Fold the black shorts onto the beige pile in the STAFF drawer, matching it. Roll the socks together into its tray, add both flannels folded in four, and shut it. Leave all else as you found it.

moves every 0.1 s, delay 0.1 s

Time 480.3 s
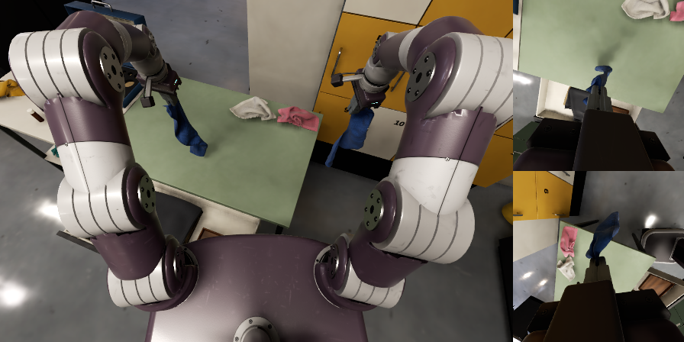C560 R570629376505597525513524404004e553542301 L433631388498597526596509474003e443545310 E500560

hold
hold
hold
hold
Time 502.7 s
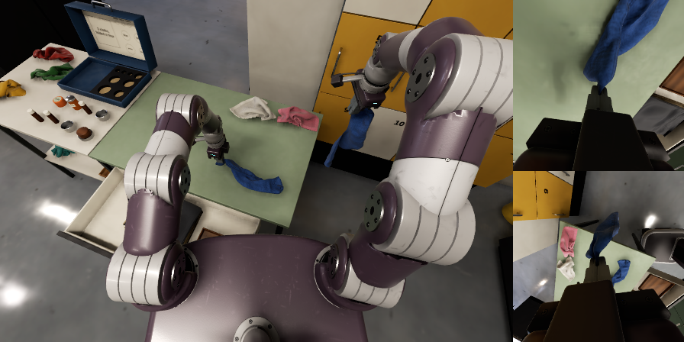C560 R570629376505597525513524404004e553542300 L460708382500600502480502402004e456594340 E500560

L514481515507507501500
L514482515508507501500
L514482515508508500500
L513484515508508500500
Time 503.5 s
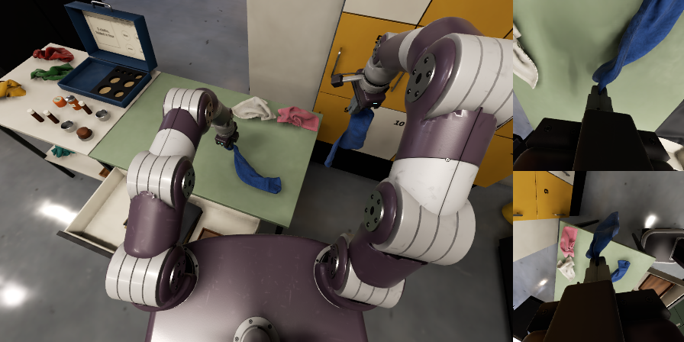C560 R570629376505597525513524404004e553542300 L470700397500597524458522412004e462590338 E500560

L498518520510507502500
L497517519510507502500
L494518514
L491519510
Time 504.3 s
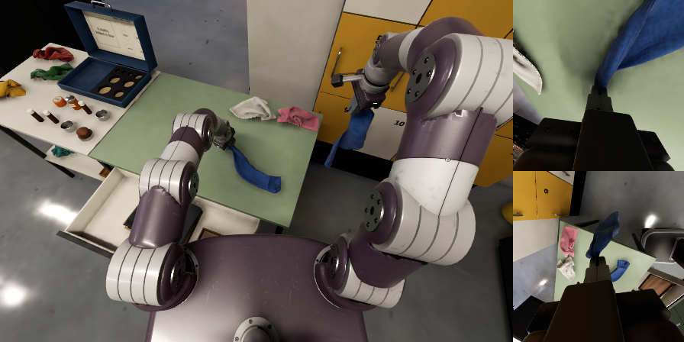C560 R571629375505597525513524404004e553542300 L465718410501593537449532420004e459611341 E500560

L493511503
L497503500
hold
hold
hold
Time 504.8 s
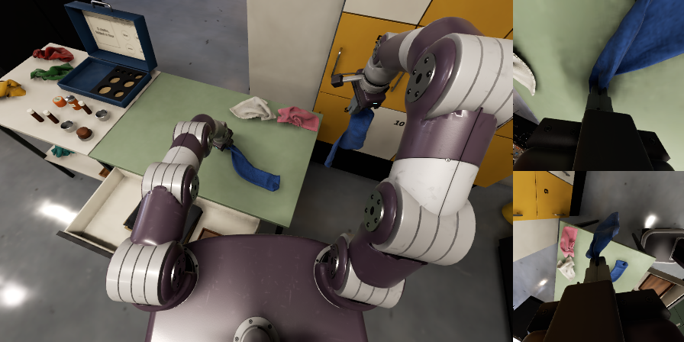C560 R570629375505597525513524404004e553542300 L462722412501593537449532420004e457618341 E500560

hold
L499499499
hold
L499499499
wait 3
L504496501501504500500
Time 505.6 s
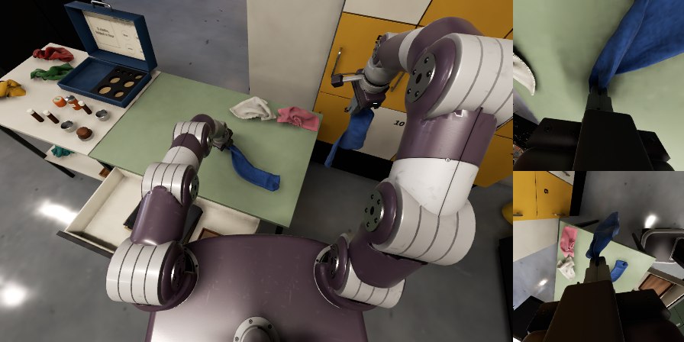C560 R570629375505597525513524404004e553542300 L462722412501593537449532420004e457618341 E500560

L509493503502508500500
L511492504502509500500
L511492504502509500500
L510492504502509500500
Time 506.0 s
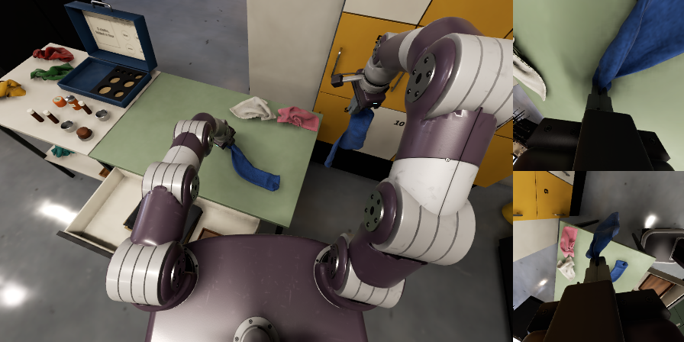C560 R570629375505597525513524404004e553542300 L466720413504592539440534427004e458617341 E500560

L510493504502509500500
L510498505
L511504505500502500500
L511507506
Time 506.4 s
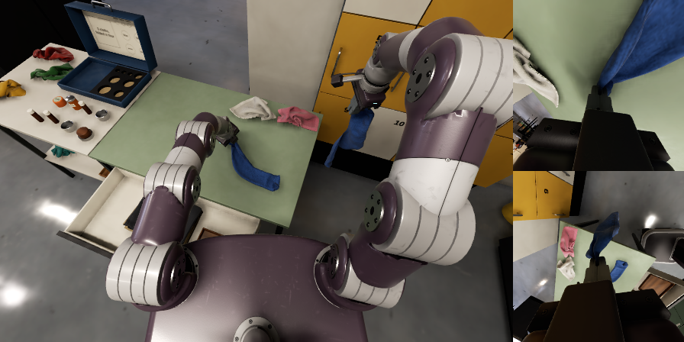C560 R571629376505597525513524404004e553542300 L471718416508591540433535434004e459617341 E500560

L510506506
L506503503
L502500500
hold
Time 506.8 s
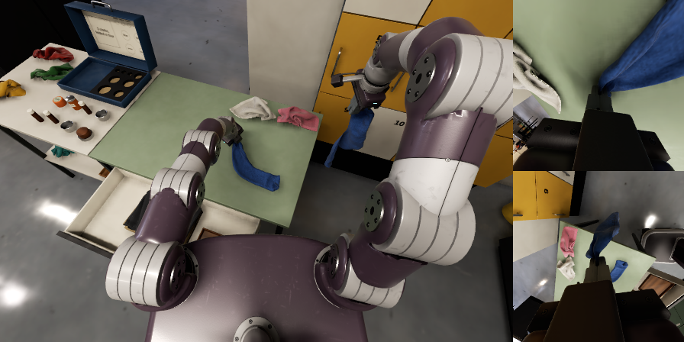C560 R570629375505597525513524404004e553542300 L474721418508591540433534434004e461625340 E500560

hold
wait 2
L500499500500500500511
L500498501500500500526
L500497501
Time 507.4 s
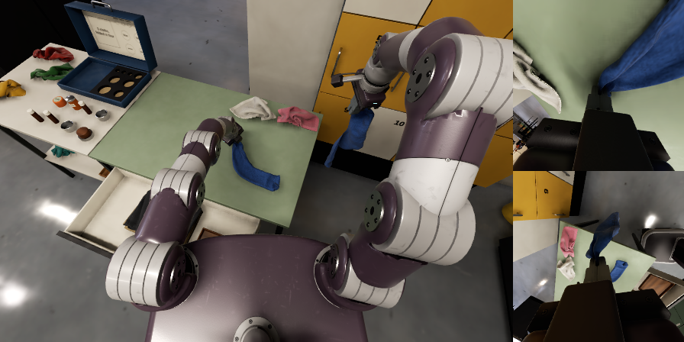C560 R570629375505597525513524404004e553542300 L474721418508591540433535434009e461626340 E500560

L500495500500500500505
L499484498
L498472495501500500505
L498467493
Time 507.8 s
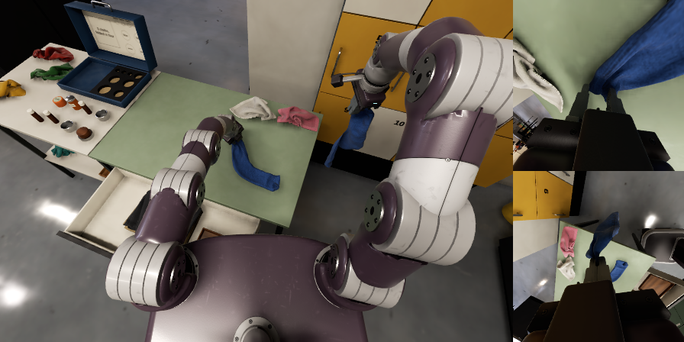C560 R570629375505597525513524404004e553542300 L474718419508591540433535434035e461623341 E500560

L495468492499499500500
L480475487497494499500
L465484481495489498500
L458488479494487498500
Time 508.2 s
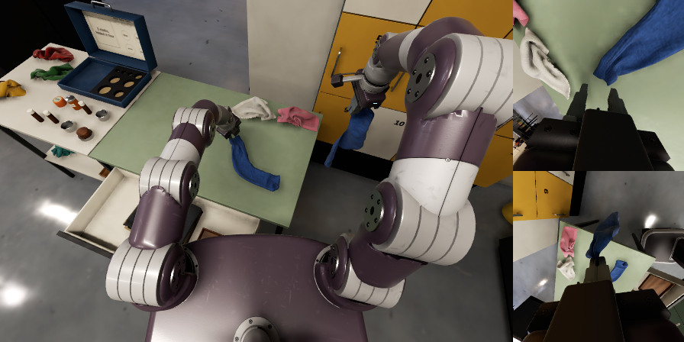C560 R570629375505597525513524404004e553542300 L470705416507592539436535431040e459605342 E500560

L456489479494486498500
L457489479494486498500
L457489478494486498500
L457489478494485498500
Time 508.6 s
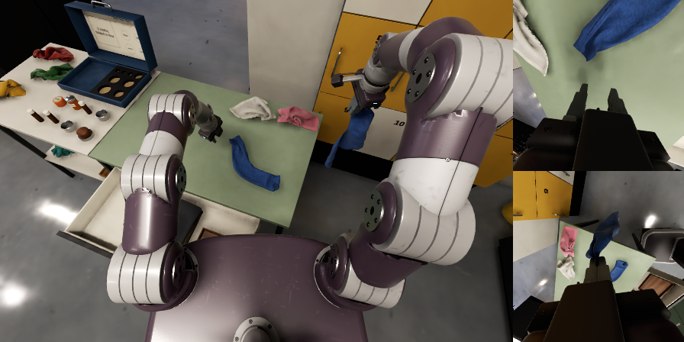C560 R571629375505597525513524404004e553542300 L452700407503594533452530417040e450594340 E500560

L458489478494485499500
L458489478493486499500
L457489478494486498500
L457489478494486498500
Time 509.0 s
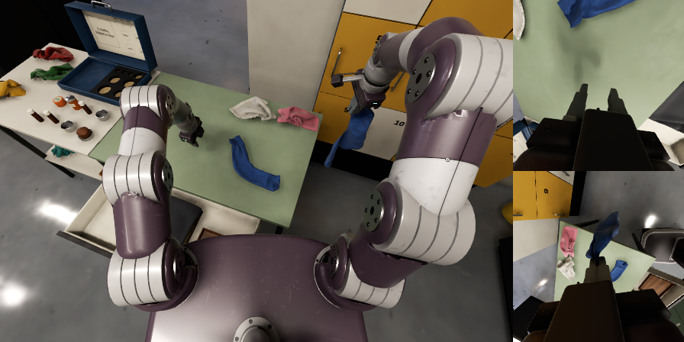C560 R571629376505597525513524404004e553542300 L434695398499597525472523407040e440587338 E500560

L458489478494486498500
L459488479494486498500
L459488478494486498500
L458488478494486498500
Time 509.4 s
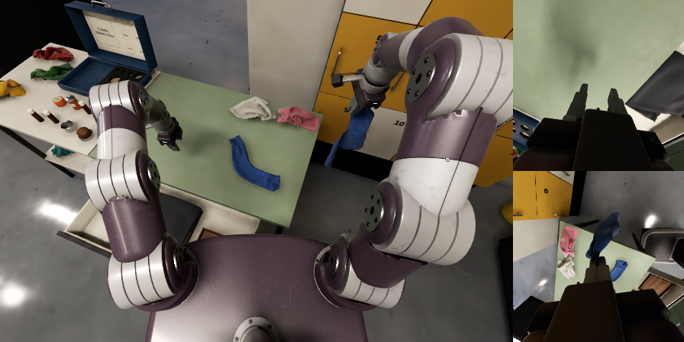C560 R571629376505597525513524404004e554542300 L416691390498599516494516402040e430582334 E500560

L459488478494486499500
L459488478494486499500
L459488479494486498500
L459488479494486498500
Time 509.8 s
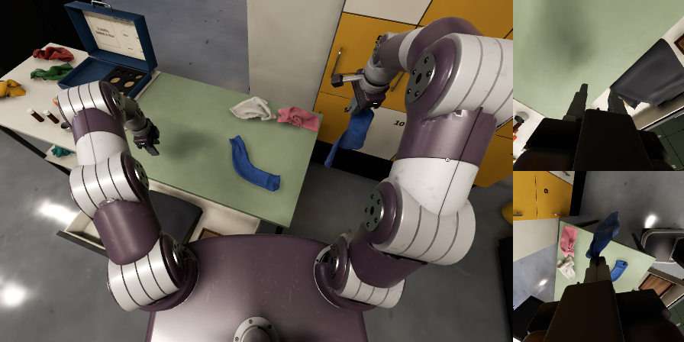C560 R571629376505597525513524404004e554542300 L398686381498600507515508401040e419580330 E500560

L462489480495487499500
L478493487497492499500
L493497495
hold
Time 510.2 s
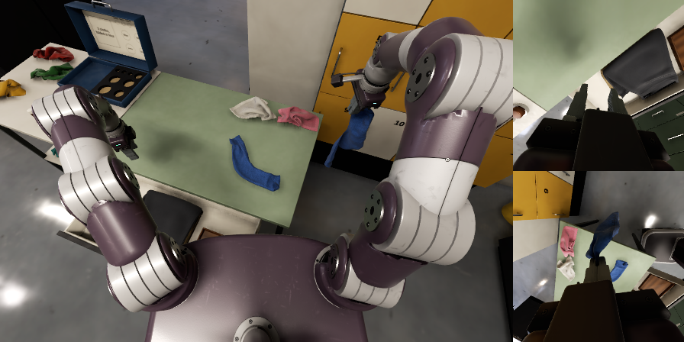C560 R571629376505597525513524404004e554542301 L383682374501600501532500405040e411580326 E500560

hold
hold
hold
L501498499
hold
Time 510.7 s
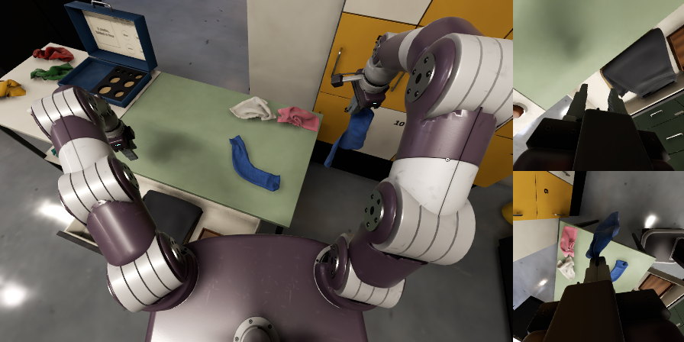C560 R571629376505597525513524404004e554542300 L382682373501600500532500405040e411581326 E500560

hold
hold
L501499499
R495498502502496499500
R484496508504490497500
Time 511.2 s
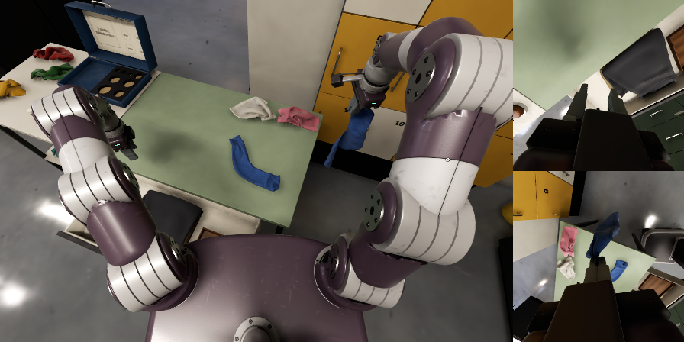C560 R570629376505597525514524404004e554542300 L383682373501600500532500405040e411580326 E500560

R477495511504485495500
R475495512504483495500
R475494513505483495500
R475494513505484495500
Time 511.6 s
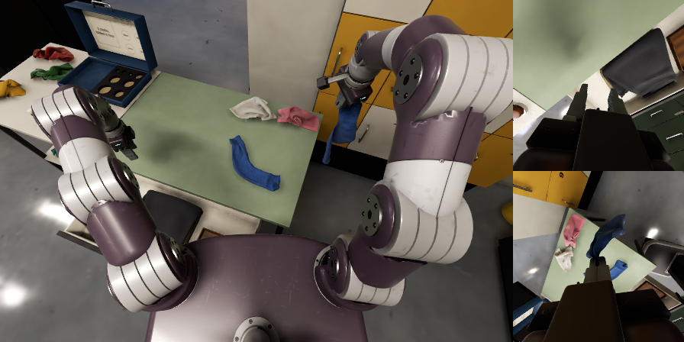C560 R560627381506595532537528411004e550542301 L383682374501600500532500405040e411580326 E500560

R475495512505484495500
R475495512505483496500
R475494513505483496500
R475494513505484495500
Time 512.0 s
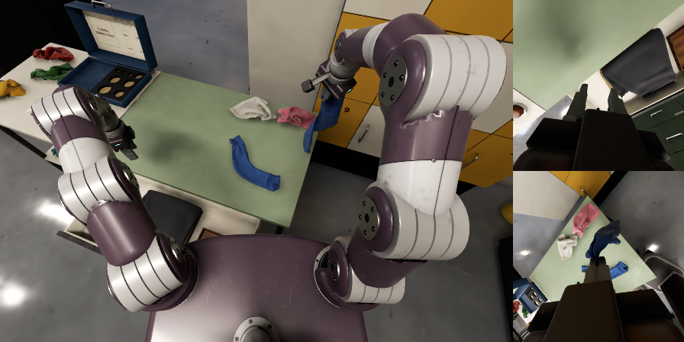C560 R549625388504592540560530426004e546542301 L383682373501600500532500405040e411580326 E500560

R475494512505484495500 L501499499
R475494512505483495500
R475494512505483495500
R475495512505484496500
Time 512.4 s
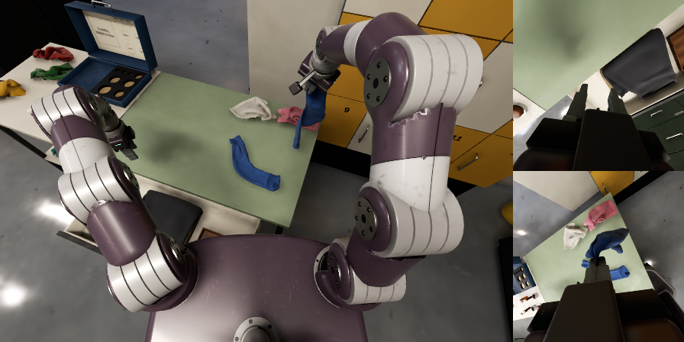C560 R537623394500588547579529446004e542543303 L383682373501600500532500405040e411580326 E500560

R475494512505484496500
R475494512505483495500
R474496512505484495500
R473498511506485494500
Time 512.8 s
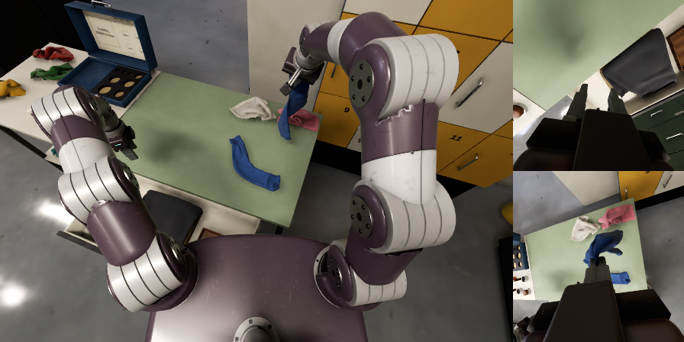C560 R526620400495585552592525469004e539545305 L383682373501600500532500405040e411580326 E500560

R472500511507485494500
R471501511507486494500
R471501511507486494500
R471500511507486494500
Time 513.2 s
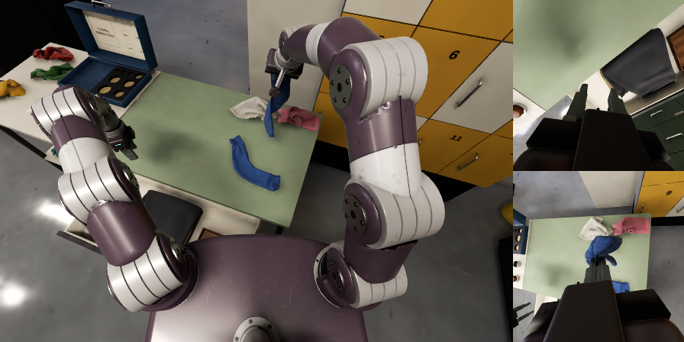C560 R513621406491581559598517492004e534548309 L383682373501600500532500405040e411580326 E500560

R471500511506486494500
R471500511506486494500
R471500511507486494500
R471500511507486494500
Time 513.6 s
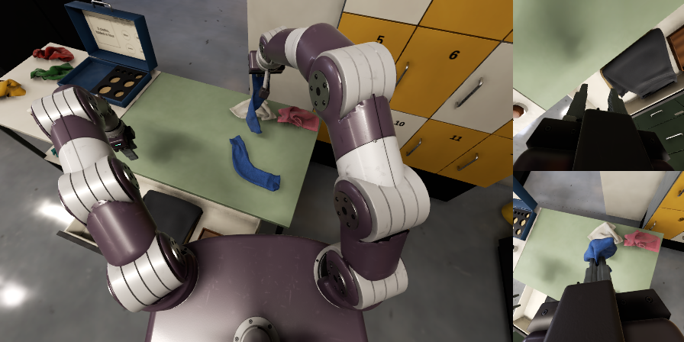C560 R499621411485576563599507515004e529552312 L383682373501600500532500405040e411580326 E500560

R471500511507486494500
R471500510507486494500
R471500510507486494500
R471500510507485495500
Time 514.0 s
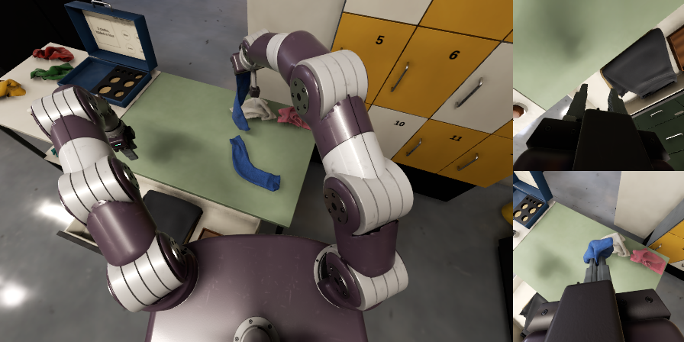C560 R486622417479572567593494536004e524557317 L383682373501600500532500405040e412580326 E500560

R471500510507485495500
R471500510507486494500
R478500508505489495500
R491499503
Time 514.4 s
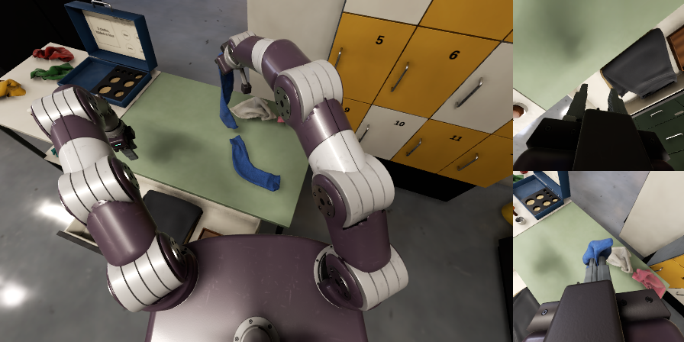C560 R473623422471568568583482553004e518564321 L383682373501600500532500405040e412580326 E500560

R499498499501499500500
hold
R502499498
hold
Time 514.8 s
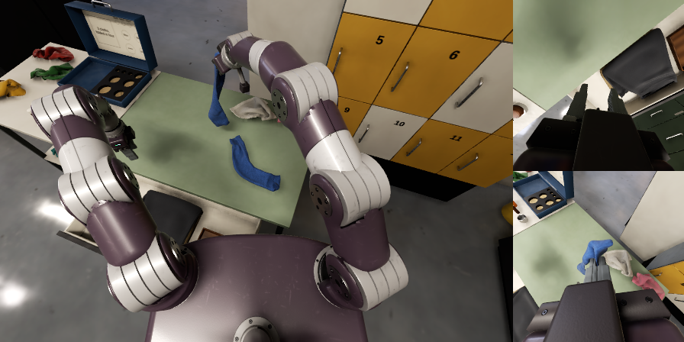C560 R471623422470567568581481555004e517566322 L383682373501600500532500405040e412580326 E500560

hold
hold
hold
hold
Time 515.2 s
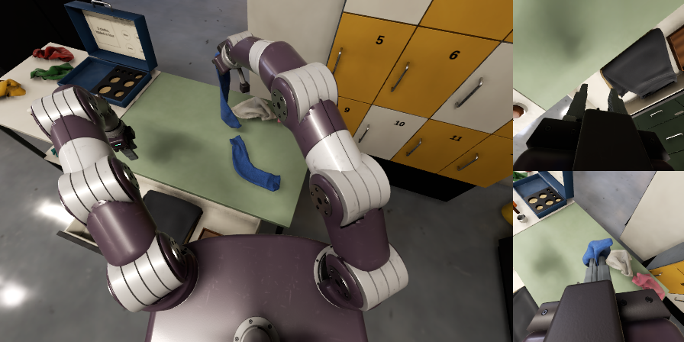C560 R471623423470567568581481555004e517566322 L383682373501600500532500405040e412580326 E500560

hold
hold
hold
hold
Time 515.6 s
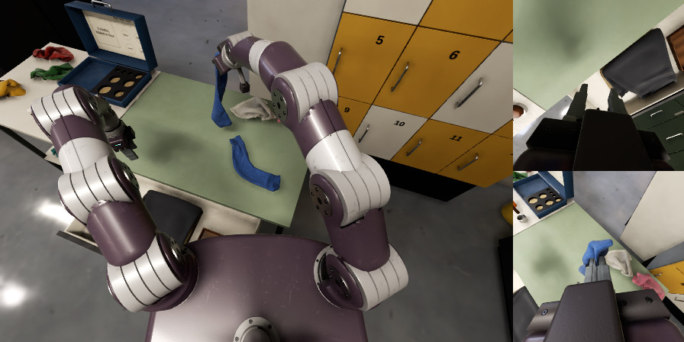C560 R471623423470567568581481555004e517566322 L383682373501600500532500405040e412580326 E500560

hold
hold
hold
hold
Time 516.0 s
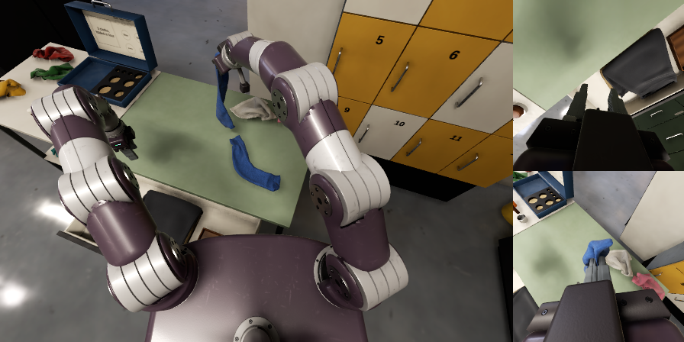C560 R471623423470567568581481555004e517566322 L383682373501600500532500405040e412580326 E500560

hold
hold
hold
hold
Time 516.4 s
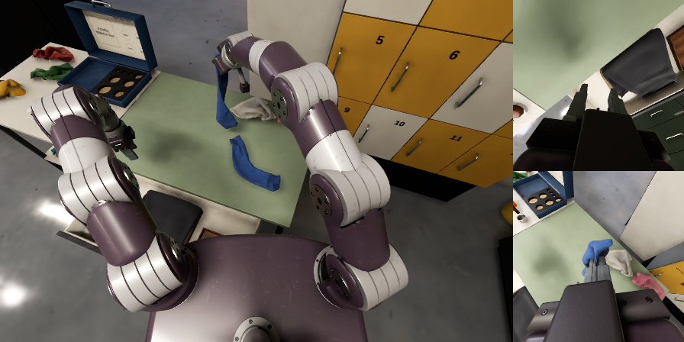C560 R471623423470567568581481555004e517566322 L383682373501600500532500405040e412580326 E500560

hold
hold
hold
hold
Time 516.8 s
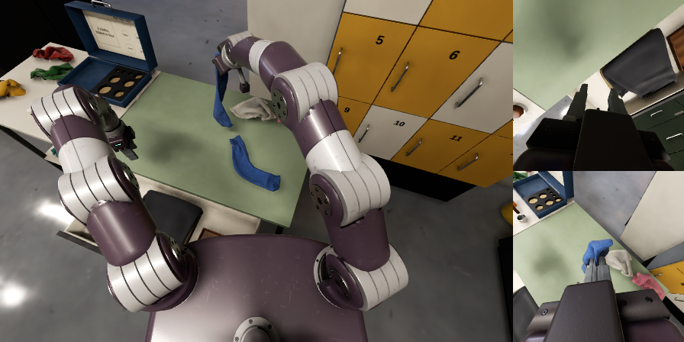C560 R471623423470567568581481555004e517566322 L383682373501600500532500405040e412580326 E500560

hold
hold
hold
hold
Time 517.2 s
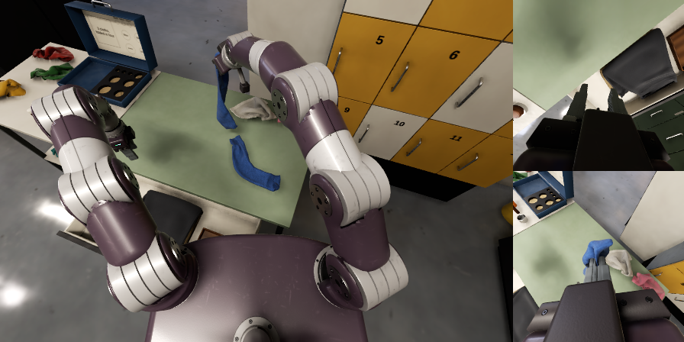C560 R471623423470567568581481555004e517566322 L383682373501600500532500405040e412580326 E500560

hold
hold
hold
hold
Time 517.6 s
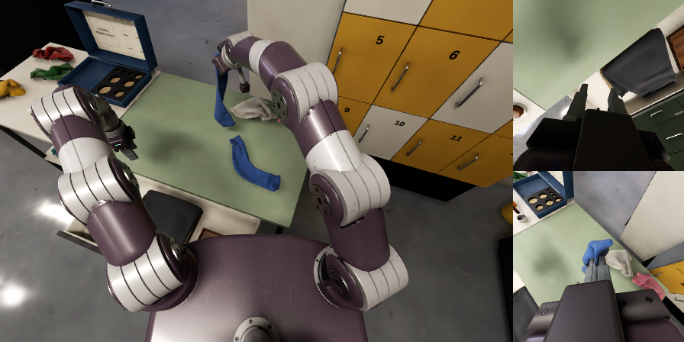C560 R471623423470567568581481555004e517566322 L383682373501600500532500405040e412580326 E500560

hold
hold
hold
hold
